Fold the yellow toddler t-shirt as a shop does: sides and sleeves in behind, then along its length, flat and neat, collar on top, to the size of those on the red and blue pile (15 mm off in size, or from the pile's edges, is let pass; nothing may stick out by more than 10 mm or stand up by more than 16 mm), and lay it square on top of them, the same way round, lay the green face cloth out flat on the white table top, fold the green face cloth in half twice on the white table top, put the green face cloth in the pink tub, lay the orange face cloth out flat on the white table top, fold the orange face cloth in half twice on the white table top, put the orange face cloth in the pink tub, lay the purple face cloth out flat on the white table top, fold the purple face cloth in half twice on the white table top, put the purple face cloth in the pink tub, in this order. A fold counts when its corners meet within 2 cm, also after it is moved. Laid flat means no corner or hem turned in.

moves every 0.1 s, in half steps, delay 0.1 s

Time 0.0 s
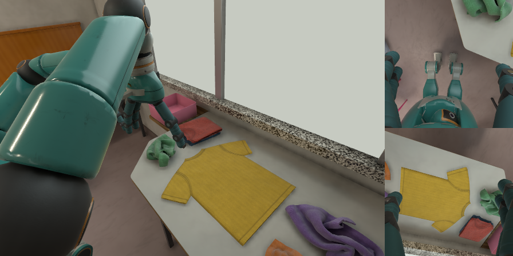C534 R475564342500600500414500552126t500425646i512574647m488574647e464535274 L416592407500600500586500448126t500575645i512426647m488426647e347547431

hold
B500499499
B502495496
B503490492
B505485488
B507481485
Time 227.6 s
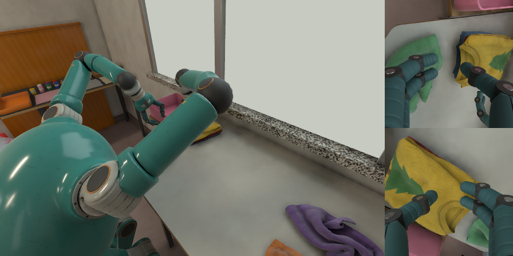C534 R498622441517598512462517409030t500476645i512523646m488523647e511553363 L451616449536591522577458547030t500524645i512477647m488477647e372552480

R496498489496490501500
R499500496
hold
hold
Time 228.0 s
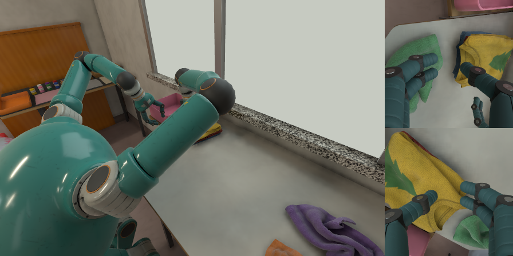C534 R496621438515598510469514406030t500476645i512523646m488523647e512553362 L451616449536591522577458547030t500524645i512477647m488477647e372552480

R500500502502494500500t500499500i500501500m500501500
R495500503505486503500t500497500i500503500m500503500
R495500503507482504500
R493500503509480504500t500496500i500504500m500504500
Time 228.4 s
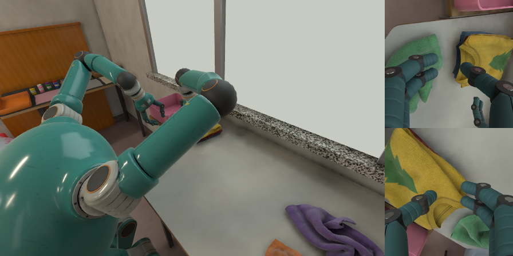C534 R496621438513598513475516404034t500474645i512525646m488525647e513553361 L451616449536591522577458547030t500524645i512477647m488477647e372552480

R493502503509476504500
R493504505511474504500t500496500i500504500m500504500e512504480
R495504505513474505500
R495504503514472503500t500496500i500504500m500504500
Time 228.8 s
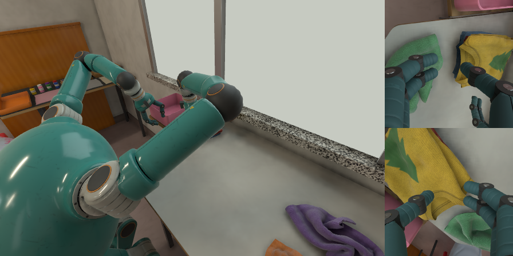C534 R494622439507597522492523403041t500470645i512529646m488528647e516555357 L451616449536591522577458547030t500524645i512477647m488477647e372552480

R497506504513472505500
R495508503513472505500t500496500i500504500m500504500
R498510502513472505500m500504500
R498510502513470505500t500496500i500504500m500504500
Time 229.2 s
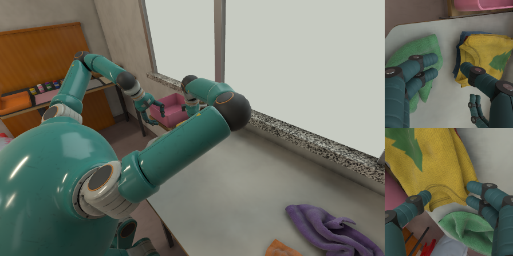C534 R493623440498595532512532406049t500466645i512532646m488532647e520558352 L451616449536591522577458547030t500524645i512477647m488477647e372552480

R500512500511472504500m500504500
R500512500511474504500t500496500i500504500m500504500
R500512500511476504500
R502514500509480504500
